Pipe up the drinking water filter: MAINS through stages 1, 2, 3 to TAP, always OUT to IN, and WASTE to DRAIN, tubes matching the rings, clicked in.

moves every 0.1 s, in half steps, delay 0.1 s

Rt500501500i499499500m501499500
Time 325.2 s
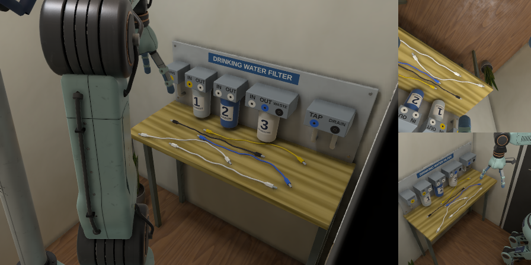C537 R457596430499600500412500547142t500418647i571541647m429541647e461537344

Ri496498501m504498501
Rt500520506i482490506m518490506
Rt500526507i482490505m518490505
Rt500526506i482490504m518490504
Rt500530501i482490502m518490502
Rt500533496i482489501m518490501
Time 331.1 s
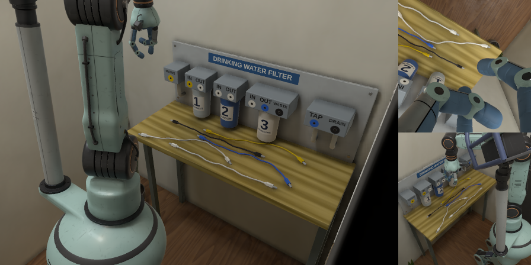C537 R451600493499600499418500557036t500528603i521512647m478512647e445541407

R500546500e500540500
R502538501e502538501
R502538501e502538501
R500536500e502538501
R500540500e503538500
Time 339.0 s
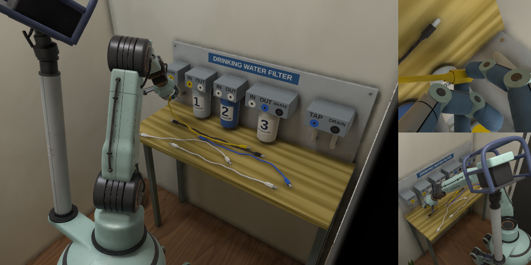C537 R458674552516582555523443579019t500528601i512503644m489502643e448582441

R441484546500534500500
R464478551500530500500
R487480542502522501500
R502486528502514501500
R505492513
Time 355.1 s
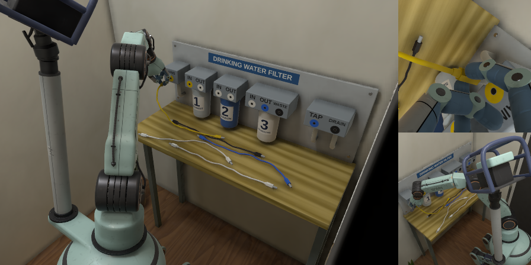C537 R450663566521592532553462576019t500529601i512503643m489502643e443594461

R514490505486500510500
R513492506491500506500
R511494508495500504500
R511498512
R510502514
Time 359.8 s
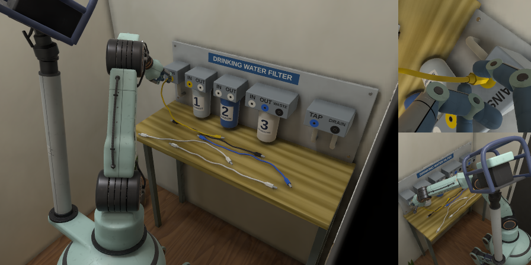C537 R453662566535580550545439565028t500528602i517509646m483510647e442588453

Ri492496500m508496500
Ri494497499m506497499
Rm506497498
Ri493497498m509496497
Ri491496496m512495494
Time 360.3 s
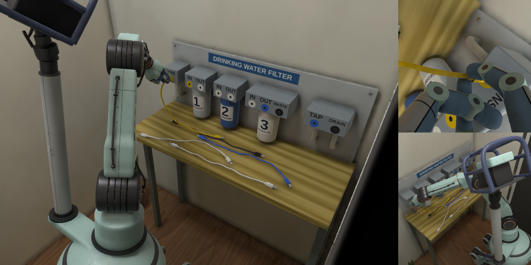C537 R453662566535580550545439565018t500528602i510505648m489505648e442588453

Rt500500499i488495495m515494493
Rt500500498i486495493m517494491
Ri485496491m517495490
Ri485497492m518496491
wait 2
R503498507
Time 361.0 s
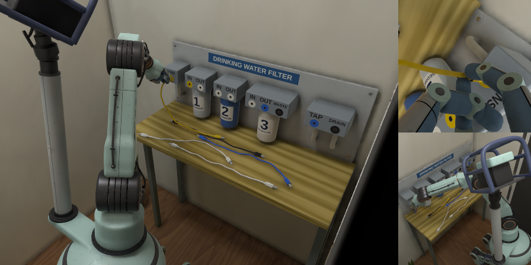C537 R453662566535580550545439565016t500528600i509504648m490504648e442588453

R508494513
R512494518
R513496519t500500502i497505500m504505498
R513498519t500499500i495511501m506511498
R513498519t500499499i496513502m505513499
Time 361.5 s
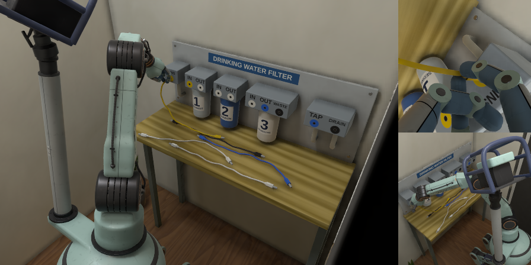C537 R454661568534580549546440566016t500528601i509497645m490497646e442589455

R515498518i498515503
R513500516i500516503
Ri502517505m509510500
hold
hold
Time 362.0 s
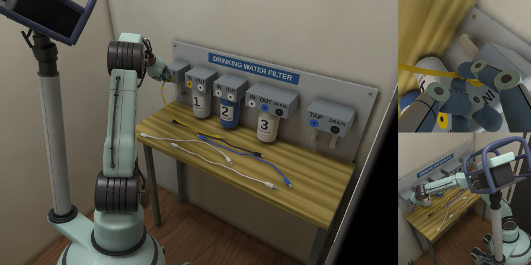C537 R455660570534580549546440566016t500527600i509496645m488498646e443590456

hold
R502504504
R496506492
R492506487
R491504489
R495502494i495500498m507496497
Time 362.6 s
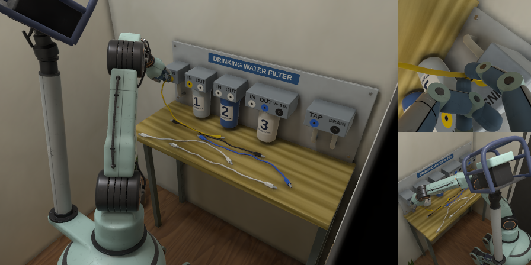C537 R454661568534580549546440566018t500527600i510505648m489507648e442589454

Ri492495495m510491494
Rt500501500i491490493m511488492
Rt500501501i490489492m513487490
Ri492491493m510490492
Rt500500502i507504500m492503500
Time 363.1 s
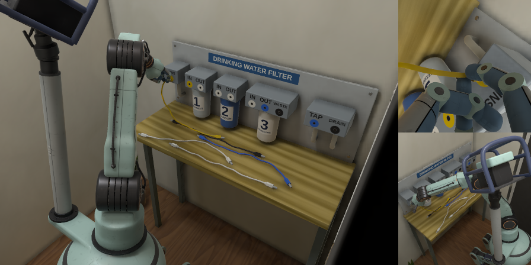C537 R453661567535579550545439565015t500528600i509504647m491503647e442588453

Rt500500502i506506500m493505500
Ri506507499m494506499
Rt500500498i508507500m492507500
Ri508505501m492506501
Ri506502501m494504501
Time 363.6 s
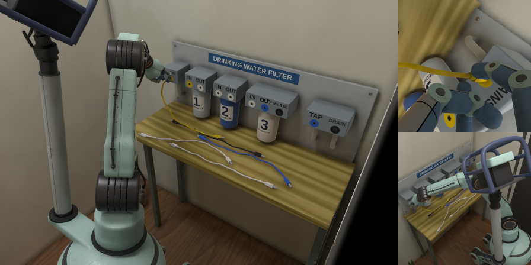C537 R453661567535580550545439565027t500528602i515510645m484509646e442588453

hold
hold
Rt500500501
hold
Rt500500502
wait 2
R499490487
R497474469500502500500
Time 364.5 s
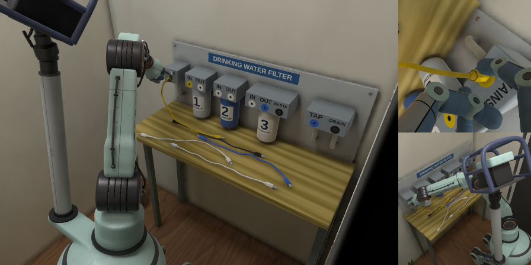C537 R453661567535580550545439565036t500528602i521512646m478512647e442588453

R510474451499512502500
R535490436499526502500
R556510434499536502500
R564524440499538502500
R568534445497538500500
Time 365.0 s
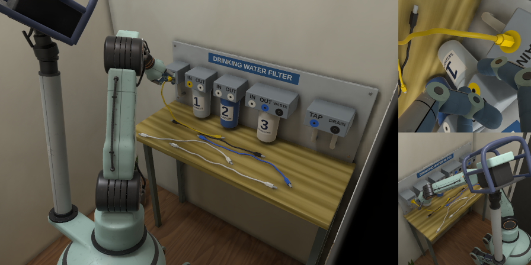C537 R460658553542580543556440557036t500528602i521512646m478513647e444583444

R567538449497538500500
R572542450498540499500
R571544455500538500500
R571546457499538502500
R572546460499540502500
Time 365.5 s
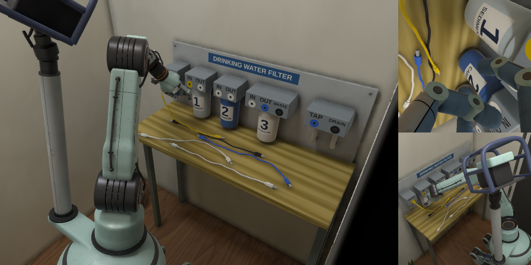C537 R479669538553581525573441534036t500528602i521512646m478513647e447583444

R570548463499538502500
R571552465498538499500
R570554466498538499500
R569556468500538500500
R560556474502536501500
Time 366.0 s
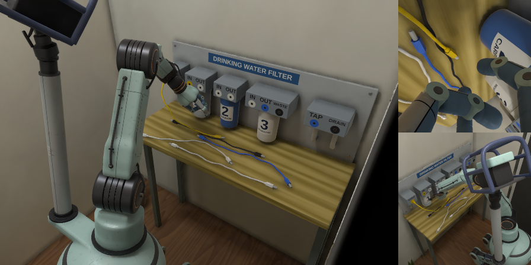C537 R499683527558581503581442505036t500528602i521512646m478513647e453588451

R547556482500530500500
R530546489500522500500
R515534493500514500500
R504518498500508500500
hold
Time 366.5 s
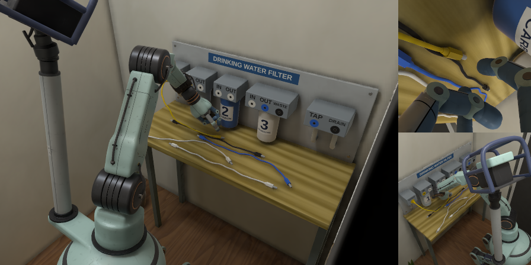C537 R510696522557582489580442484036t500528602i521512646m478513647e458596459

hold
hold
R500502500
R500514500
R503530500
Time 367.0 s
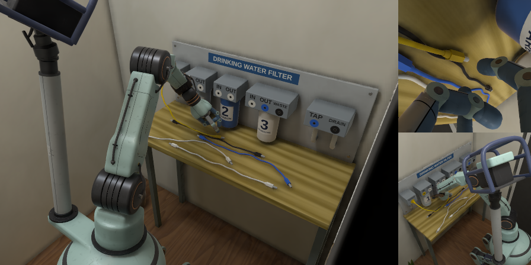C537 R510697522556582488580442483036t500528602i521512646m478513647e458597460

R503538500
R503540500499502502500
R500532500
R500524500
R500514500
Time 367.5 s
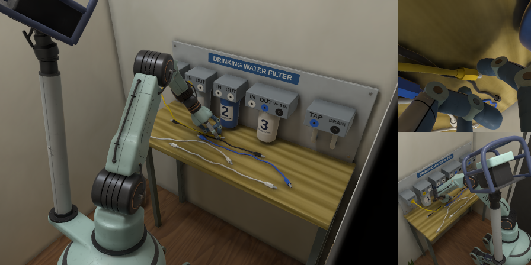C537 R510707522556582487580443483036t500528602i521512646m478513647e460601464

R500504500
hold
hold
Ri491495500m508496501
Ri487493496m513492496
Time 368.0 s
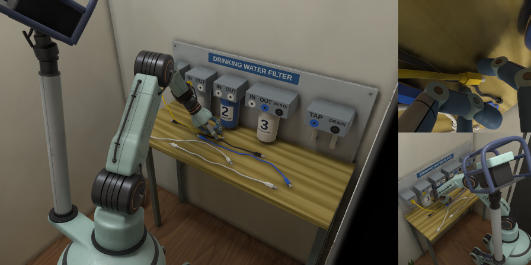C537 R510708522556582487580443483035t500528602i521512647m478512647e460602465

Ri487493495m514492494
Ri486492493m515491492
Ri485493492m516493491
Ri484495491m516494491
Rm517496491
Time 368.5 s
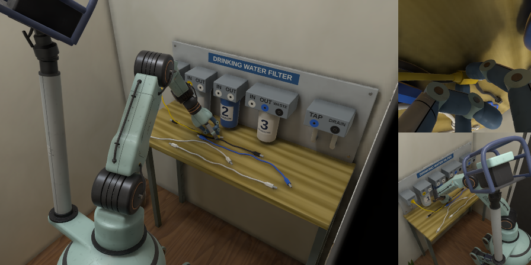C537 R511708522556582487580443483020t500528602i512503644m486505645e460602465

Ri485498492
Rt500500498i486498493
hold
hold
hold
R497484500500492500500
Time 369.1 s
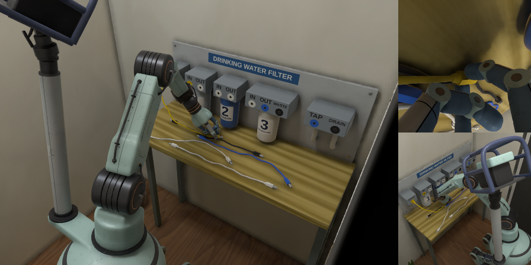C537 R510708522556582487580443483020t500528600i511503643m486505645e460602465

R492464501500484500500
R478450504500474500500
R464448506500466500500t500500502
R454452509500464500500
R448456515502464501500
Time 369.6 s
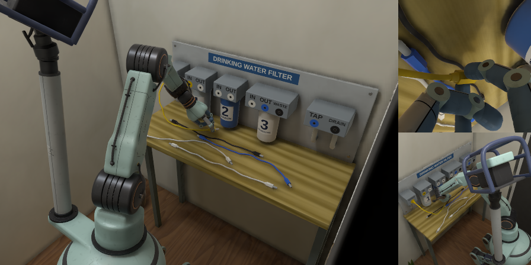C537 R505697523557582500582443501019t500528602i511502643m488504644e457594457

R444462517502464501500t500500498
R443464519500464500500
R442466523500464500500
R443464526500464500500
R446464528500462500500
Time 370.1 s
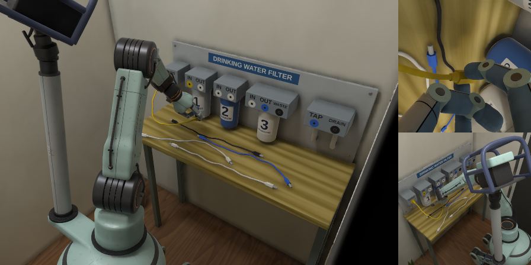C537 R489687529554582520577443528019t500528600i511502643m488504644e451586447

R448464532500462500500
R449464535500464500500
R448462536499464502500
R451458539499464502500
R456458542502464501500
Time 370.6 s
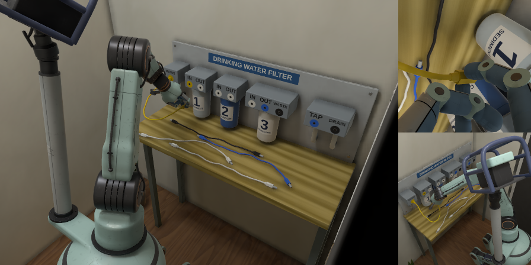C537 R474676539544582537563443553019t500528600i511502643m488504644e448582441

R469462544502468501500
R485466543500474500500
R500476534500480500500
R508486523500488500500
R506494512502494501500
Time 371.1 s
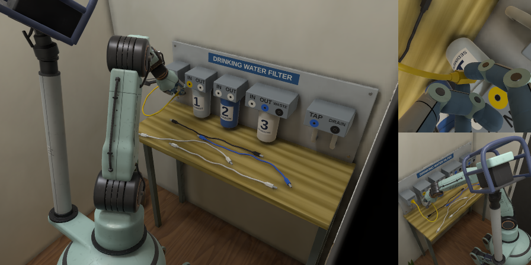C537 R469668550533582546548443567019t500528600i511502643m488504644e448582441

hold
hold
hold
R510490500497504500500
R519480501496506502500
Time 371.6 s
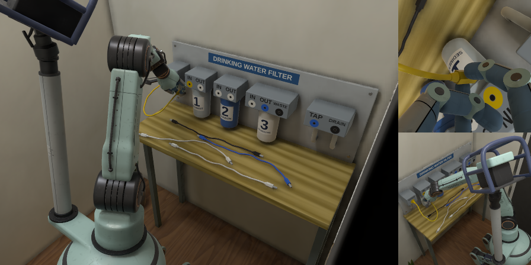C537 R470667551532582547547443567019t500528600i511502643m488504644e448582441

R523478502496508502500
R523480502496508502500
R519484504496506502500
R515488506
R513494509500502500500
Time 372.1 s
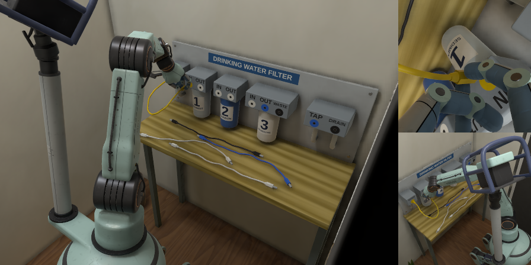C537 R475662551533585542552447566019t500528600i511502643m488504644e449583443

R511498512500502500500
R510500514
R508502513
R504500508
hold
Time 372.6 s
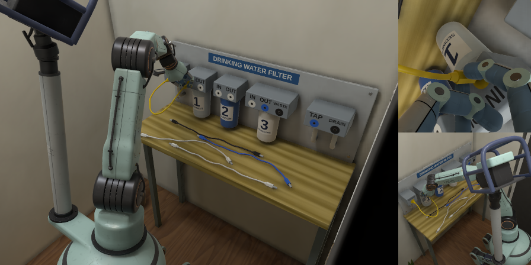C537 R478661555533585541553447566018t500528600i511501643m488504644e450585446

R502500501
hold
hold
R504500505
R508500510
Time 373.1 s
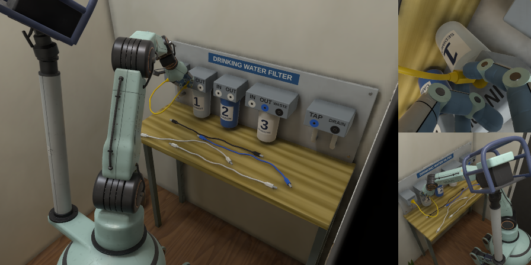C537 R478661555533585542553447566018t500528600i511500643m488503644e450585446

R506500512
R506500512
hold
hold
hold
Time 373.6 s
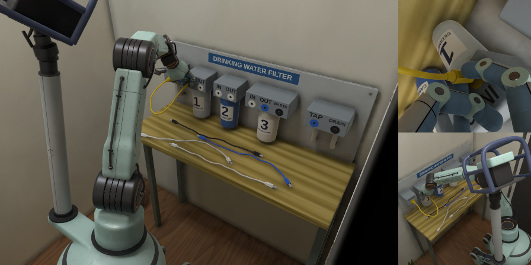C537 R479661556533585541553447566018t500528600i511498642m488502643e450586447

Ri507504499m493504499
Rt500500499
Ri507504499m493504499
Rt500499500i509507502m493505501
Rt500500501i503507504m499504503
Ri498505504m503502503
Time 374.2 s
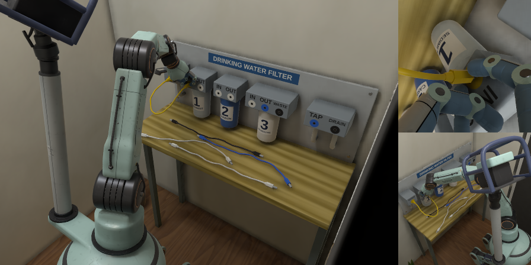C537 R479661557533585542553447566029t500528599i519503641m481506642e450586448

Rt500501502i495502503m504501503
Ri494502502
Rt500500502i493503502
Ri494504502
Ri497506502
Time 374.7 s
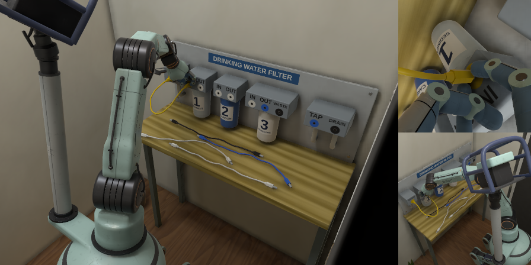C537 R479661557533585542553447566027t500529602i515507646m483509646e450586447

Ri501508502
Ri506509501
R497502493501498498500i506508499
R488504479506494495500i506506499
R481504472509492494500i508504499
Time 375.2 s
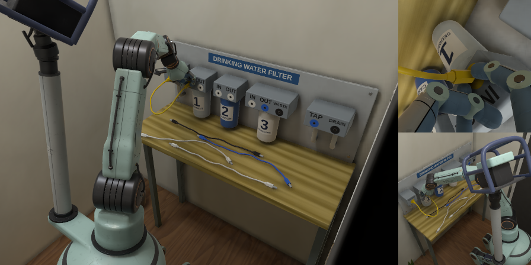C537 R479661556533584542552446566027t500528603i515511646m483509646e450585447

R479504471509490494500i502498500
R485504480i499496501
R492502490501498498500i497496501
Rm500501501
Ri498499500
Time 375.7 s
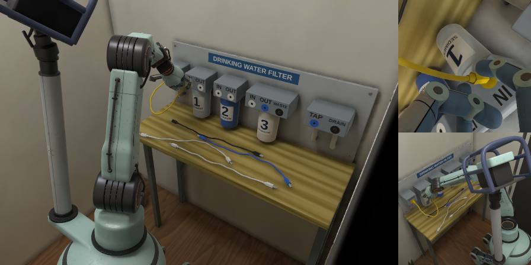C537 R475662550534580549546440566030t500528602i519511646m483509646e449581439

Rm502499500
Ri493496501m507496501
Ri493496501m507496501
Ri492495500m508496499
Ri494496499m506497498
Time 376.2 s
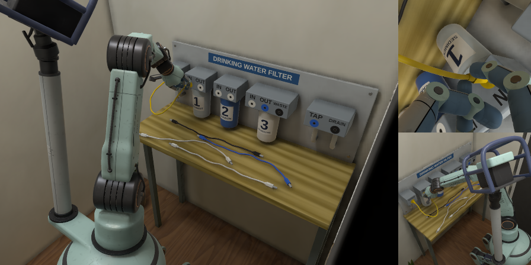C537 R475662550534580549546440566021t500528602i512507648m488507648e449581439

Rm508495497
Ri493496498m511494496
Ri490495496m512494495
Rt500500498i487495494m513494493
Ri484495492m514494492
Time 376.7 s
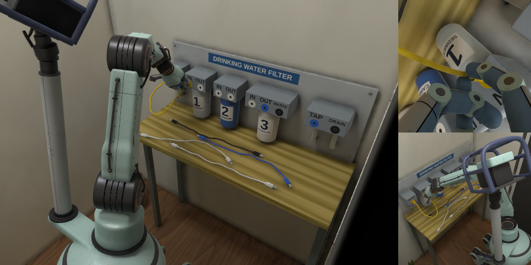C537 R475662550534580549546440566016t500528602i510504648m492504648e449581439

Ri484496491m513496492
Ri483498491m513498493
hold
hold
R505498503
R509496511
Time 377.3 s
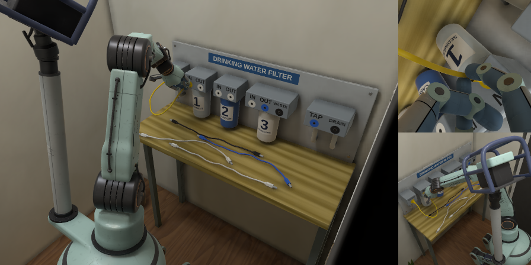C537 R475662550534580549546440566016t500528601i509504648m491504648e449581439

R511494515
R515496518t500500502i497503500m503504500
R516496519t500500499i496508500m505509500
R513498519i495513500m505513500
R513498519i496513501m504513501
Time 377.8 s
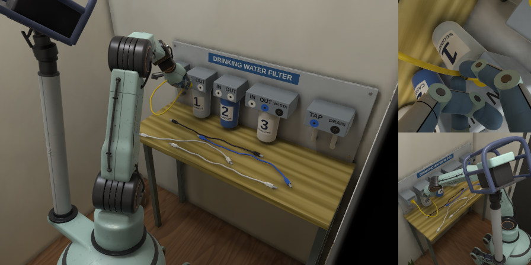C537 R477661553534581548546441566016t500528601i510496645m491496645e449582441

R513500519i497514502m503514502
Rt500500501i497514504m502514504
hold
R511502515
hold
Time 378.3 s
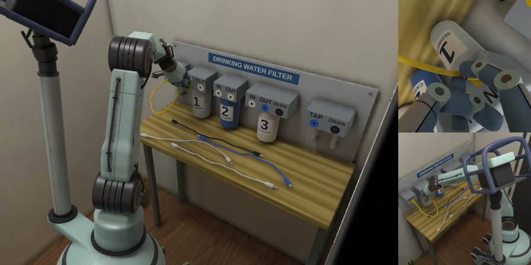C537 R477660553534581548546441566016t500528601i509496646m490496645e450583442

hold
R504506505
R497508493
R494508488
R492506490
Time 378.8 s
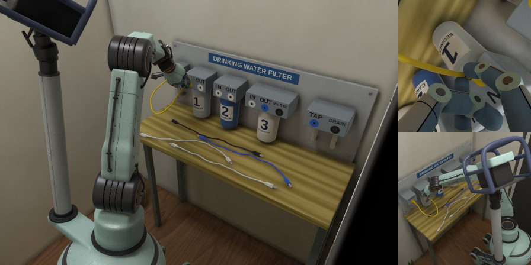C537 R476661552534580549546441566016t500528601i510503648m491504648e449582441

R496504495t500500499i495499496m505499497
Ri495495496m506494495
Rt500500501i495492495m507491494
Ri492490493m509489492
R500500497t500500502i506501499m495500499
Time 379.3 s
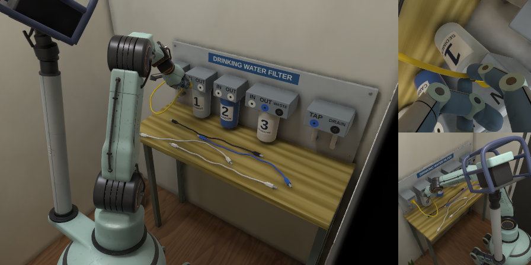C537 R476661551534580549546440566017t500528601i509505647m491505647e449581439

Ri507504499m493504499
Ri506506499m493506499
Rt500500498i509507501m491507501
Rt500499498
Ri505503501
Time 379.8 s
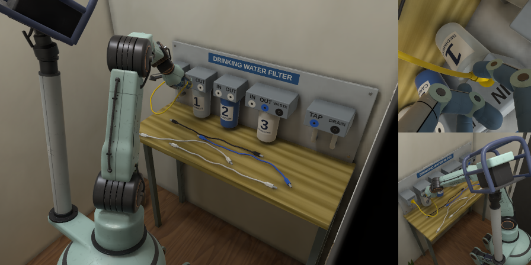C537 R475661551534580549546440566030t500528601i518511646m482510646e449581439

hold
Rm499501500
Rt500501501
hold
Rt500501502
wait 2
R492480487500498500500
R486458475500494500500
R483446469500482500500
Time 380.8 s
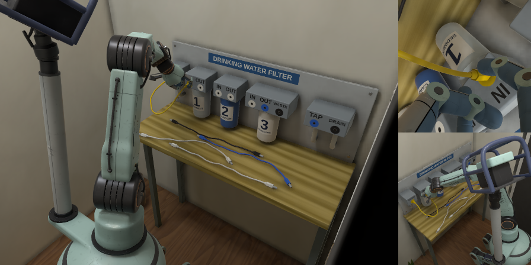C537 R475660550534580549545440566036t500529602i521512647m479512646e449580437

R480452469500470500500
R471470465500464500500
R463492459500462500500
R457508460497462500500
R456518462497462500500
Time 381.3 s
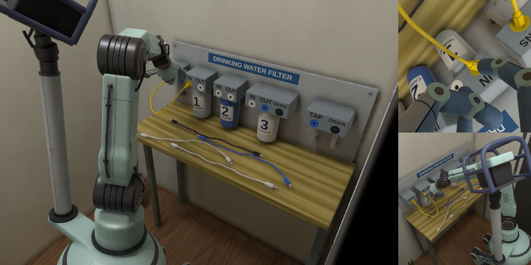C537 R467650540520580557525440576036t500529602i521512647m479512646e448575422

R455524463497462500500
R455524463497462500500
R455528463499462502500
R455530463500460500500
R455532466498460499500
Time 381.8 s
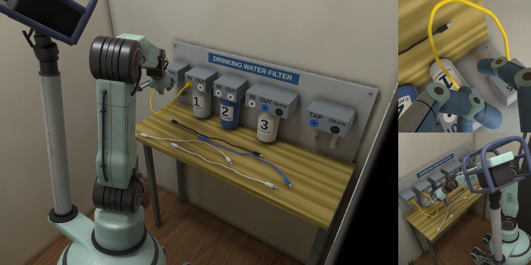C537 R454657530498581559498441581036t500529603i521512647m479512646e447574413

R453534467497460500500
R453536467497460500500
R453538469498462499500
R453542472498462499500
R454548475497460500500
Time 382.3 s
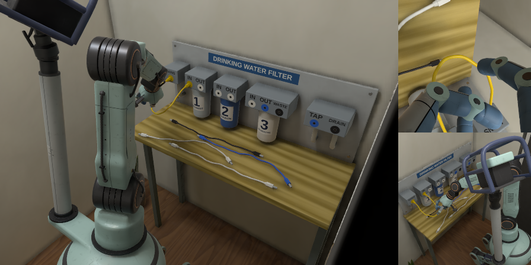C537 R441666521478581554468442575036t500529602i521512647m479512646e447573412

R458556483499460502500
R466564496500460500500
R482570512498462499500
R496574527498462499500
R507568532500466500500
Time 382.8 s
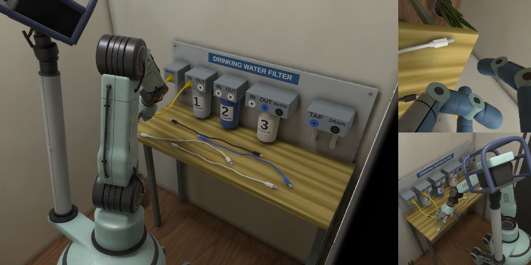C537 R430682518460582542443442559036t500529602i521512647m479512646e449576425

R512560528500472500500
R509546519500480500500
R503530510500490500500
R502514504501496498500
R502504501
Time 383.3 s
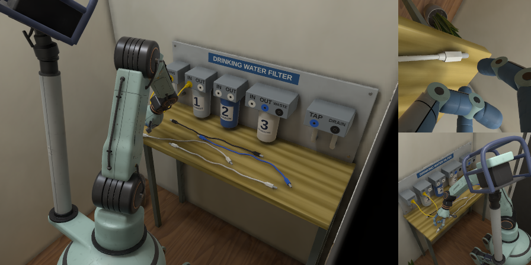C537 R432696524452582531432442545036t500529603i521512647m479512646e453584444

hold
hold
R502514501
R500530503499498502500
R501538506499496502500
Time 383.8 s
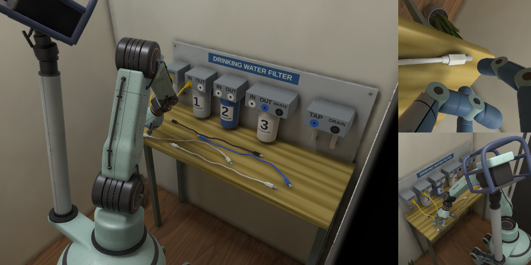C537 R432699524452582531431443544036t500529603i521512647m479512646e453585445

R501540506
R500532500
R498524499
R500514500
hold
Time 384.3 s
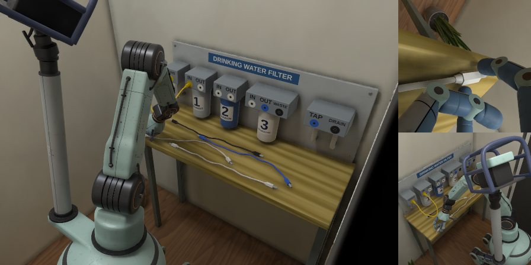C537 R432708525451582530431442543036t500529602i521512647m479512646e455589452

hold
hold
Ri492495500m508495501
Ri487492496m513493496
Ri486492495m514492495
R500500500i485491492m515491491
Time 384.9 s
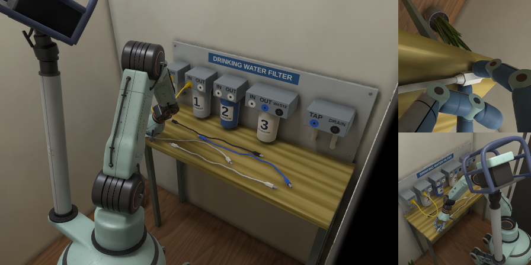C537 R432708525451582530431442543024t500529602i514508646m487508646e455590452

Ri485492491m515492491
Ri485493491
Ri485495492m514496492
Rm514497493
hold
hold
